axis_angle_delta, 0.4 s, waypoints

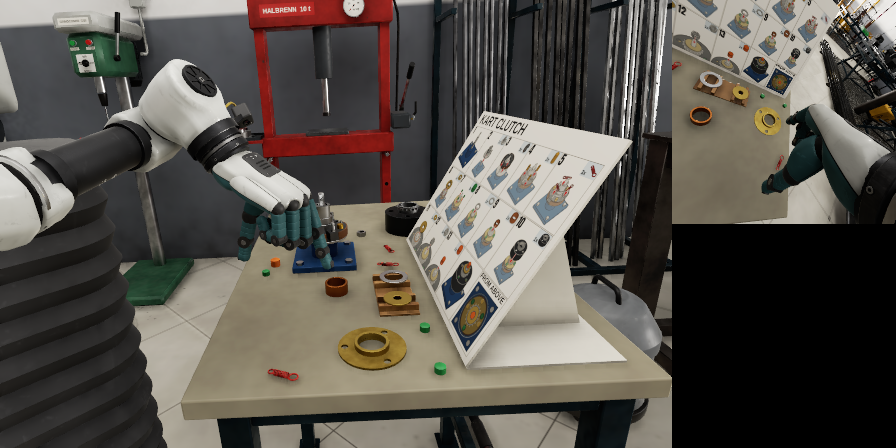R 261 -394 977, 0 1 -100, 50 -87 0, 70, tips 15 -12 123, 15 103 125, 6 44 75, -10 40 66, -22 39 59. Base. Camera -18 -803 1185, 63 70 -32, 73 -68 -5

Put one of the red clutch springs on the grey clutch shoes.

position: -0.2 0.1 0.2; rotation: -0.93 -0.37 -0.09 0.2; gripper: 7.1; thumb: 0.0 0.0 0.1; index: 0.0 0.3 -0.1; middle: 0.0 0.0 0.0; ring: 0.0 0.0 0.0; little: 0.0 0.0 0.0
base: -0.6 -2.4 -6.4
